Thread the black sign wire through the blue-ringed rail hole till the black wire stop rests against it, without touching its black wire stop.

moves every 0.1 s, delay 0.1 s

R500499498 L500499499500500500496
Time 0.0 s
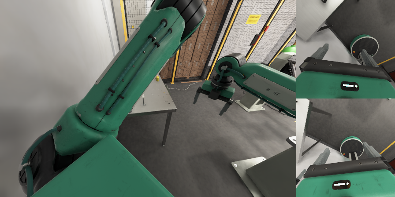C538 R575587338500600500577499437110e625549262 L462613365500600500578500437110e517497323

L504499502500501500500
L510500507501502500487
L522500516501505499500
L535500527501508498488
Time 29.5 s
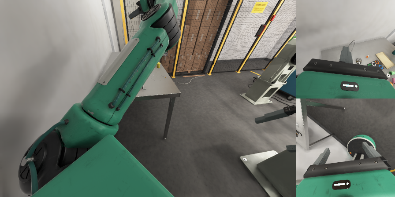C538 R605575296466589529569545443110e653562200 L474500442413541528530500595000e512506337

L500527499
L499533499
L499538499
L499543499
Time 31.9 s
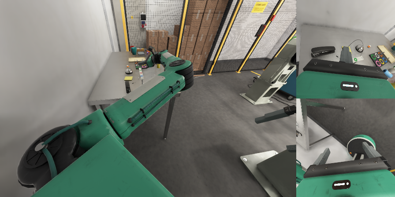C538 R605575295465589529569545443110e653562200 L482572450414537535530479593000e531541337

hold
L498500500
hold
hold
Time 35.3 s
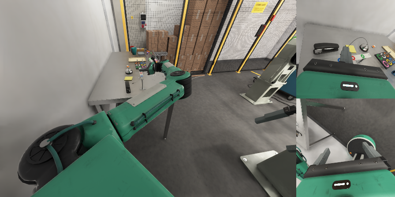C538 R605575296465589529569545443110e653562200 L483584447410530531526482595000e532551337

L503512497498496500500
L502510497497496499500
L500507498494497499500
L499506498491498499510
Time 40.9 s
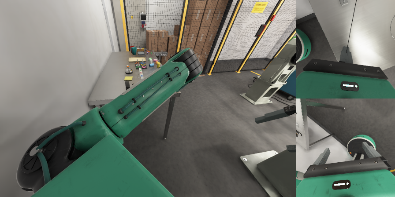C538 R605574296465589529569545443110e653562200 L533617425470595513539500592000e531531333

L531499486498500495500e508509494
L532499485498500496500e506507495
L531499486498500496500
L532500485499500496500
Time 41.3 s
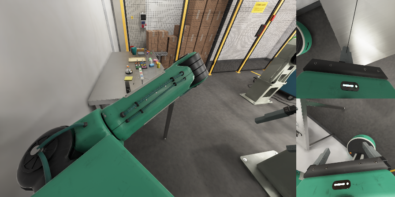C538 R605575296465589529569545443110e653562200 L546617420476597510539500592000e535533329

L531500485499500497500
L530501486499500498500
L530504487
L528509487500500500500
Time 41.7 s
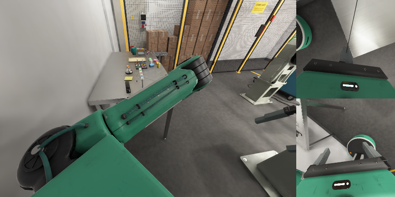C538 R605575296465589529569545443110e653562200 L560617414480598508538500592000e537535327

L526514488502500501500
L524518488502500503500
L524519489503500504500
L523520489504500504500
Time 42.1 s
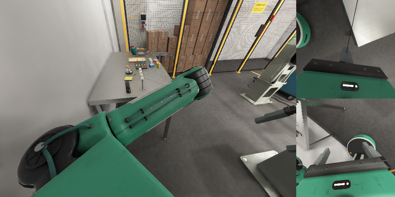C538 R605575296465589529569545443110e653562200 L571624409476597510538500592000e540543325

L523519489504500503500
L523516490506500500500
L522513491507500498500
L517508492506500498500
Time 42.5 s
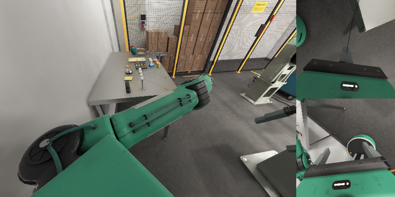C538 R604575296465589529569545443110e653562200 L583632405474595518538493592000e543554322

L511505495505500498500
L504502498
hold
hold
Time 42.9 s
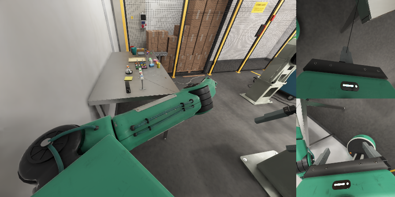C538 R604575296465589529569545443110e653562200 L586634404475594523538488592000e544556320

hold
hold
L499499499
L501500498
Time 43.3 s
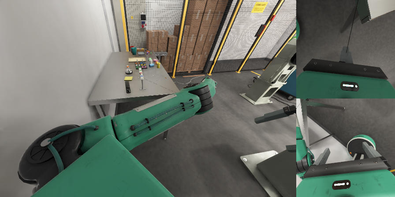C538 R604575296465589529569545443110e653562200 L586634404476594523538488592000e544556320

L502500498
L502500498
L502500498
L502500497
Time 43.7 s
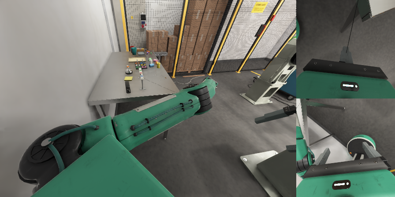C538 R604575296465589529569545443110e653562200 L588634403476594523538488592000e544557321

L503500497
L502500497
L502501497
L502500497
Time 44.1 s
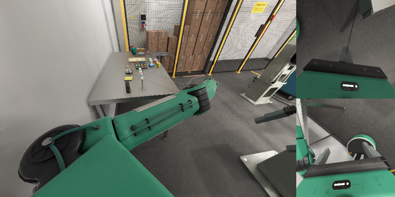C538 R604575296465589529569545443110e653562200 L589635402475594523538488592000e544558321

L502500498
L503500497
L504500496
L504500496
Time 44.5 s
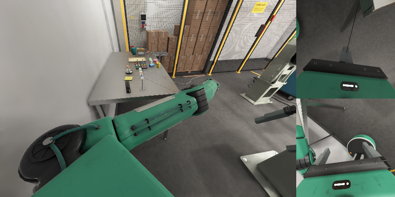C538 R605575296465589529569545443110e653562200 L590635402475594523538488592000e543559322

L497499499
hold
hold
hold
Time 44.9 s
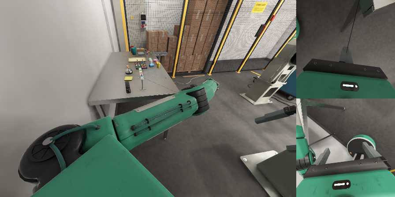C538 R605575295465589529569545443110e653562200 L590635402476594523538488592000e543559322

L499498498
hold
L497495499
L492491502
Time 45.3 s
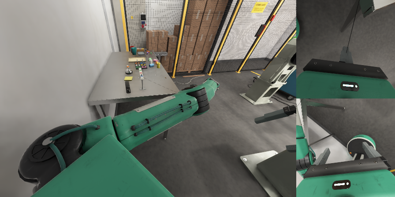C538 R604575296465589529569545443110e653562200 L590635402475594522538488592000e544558321

L484482506e500481500
L474473510e499469500
L466466513e496460500
L463465514e493462501
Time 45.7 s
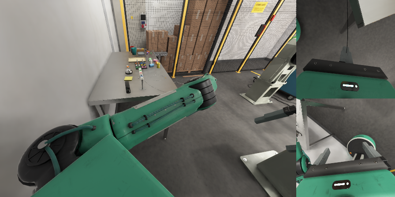C538 R604575296465589529569545443110e653562200 L580625406476594523538488592000e544545319

L461467516
L459473517
L456480518
L452487519
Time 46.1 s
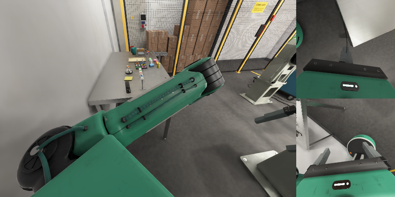C538 R604575296465589529569545443110e653562200 L566614412476594523538488592000e541534319

L450491520
L451492520
L457492518500500500513
L466493513
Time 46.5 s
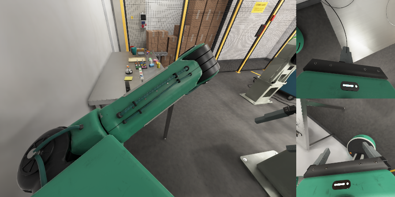C538 R605575296465589529569545443110e653562200 L546611421476594523538488592003e537526323

L478496508500500500521
L489498504
L497497501500500500507
L500495499
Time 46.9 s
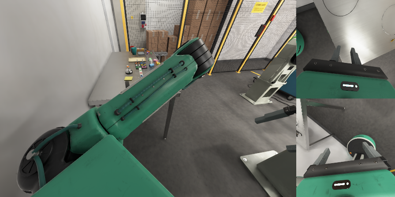C538 R605575296465589529569545443110e653562200 L538609424476594522539488592040e533523326

L504486497
L507475495e499492496
L512463494e498488494
L514454493e498486493
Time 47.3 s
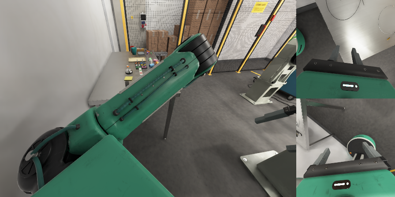C538 R605575296465589529569545443110e653562200 L541602422476594522538488592040e533521324

L515451492e498487493
L515453492e497489494
L513461494e497493497
L508473496e498497500
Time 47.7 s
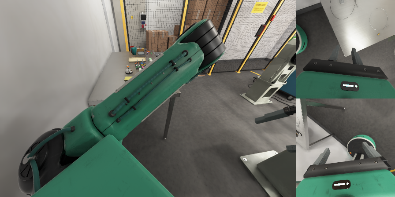C538 R605575296465589529569545443110e653562200 L549581419476594523539488591040e532513320

L503485498e499500502
L500494499e499502503
Le499503504
hold
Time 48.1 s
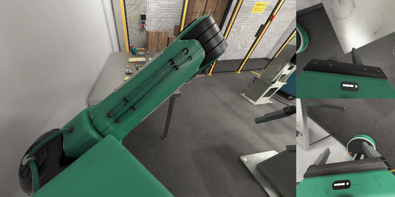C538 R605575296465589529569545443110e653562200 L550577419476594522539488591040e532512319

hold
hold
hold
hold
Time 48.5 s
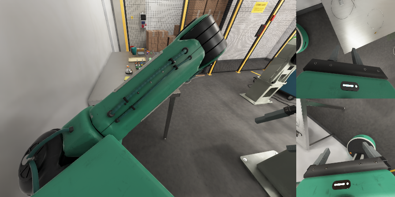C538 R605575296465589529569545443110e653562200 L550577419476594522539488591040e532512319

hold
hold
hold
hold
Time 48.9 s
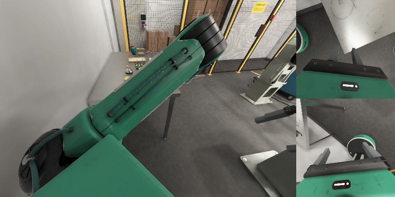C538 R605575296465589529569545443110e653562200 L550577419476594522539488591040e532512319

done
